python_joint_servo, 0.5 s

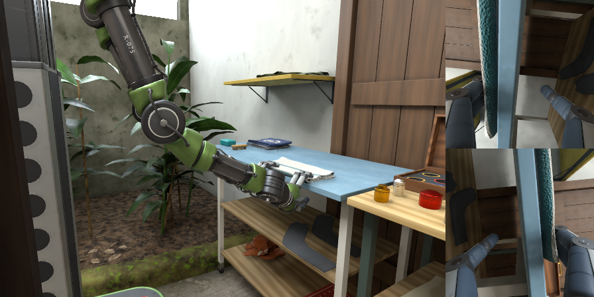R joints 8 13 50 60 -30 -78, 693 -180 772, 90 43 4, -3 -1 100, 71, tips 0 -44 145, 12 44 146, -12 44 146. L joints -35 20 40 -65 -34 89, 668 -12 772, 100 9 3, 3 0 -100, 71, tips 0 44 145, 12 -44 147, -12 -44 147. Torso joints 637. Base. Camera 95 -903 1073, 36 92 -18, 93 -37 0
right.servo_j([0.136, 0.229, 0.878, 1.040, -0.522, -1.357])
right.gripper.move(0.071)
right.move_thumb(0.000, -0.044, 0.145)
right.move_index(0.012, 0.044, 0.146)
right.move_middle(-0.012, 0.044, 0.146)
left.servo_j([-0.608, 0.349, 0.699, -1.143, -0.588, 1.546])
left.gripper.move(0.071)
left.move_thumb(0.000, 0.044, 0.145)
left.move_index(0.012, -0.044, 0.147)
left.move_middle(-0.012, -0.044, 0.147)
torso.move(0.637)
base.move(0.000, 0.000, 0.000)

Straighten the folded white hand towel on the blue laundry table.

right.servo_j([0.143, 0.198, 0.915, 1.033, -0.532, -1.353])
right.gripper.move(0.056)
right.move_index(0.012, 0.037, 0.146)
right.move_middle(-0.012, 0.037, 0.147)
left.servo_j([-0.622, 0.320, 0.737, -1.131, -0.604, 1.539])
left.gripper.move(0.055)
left.move_index(0.012, -0.037, 0.146)
left.move_middle(-0.012, -0.038, 0.147)
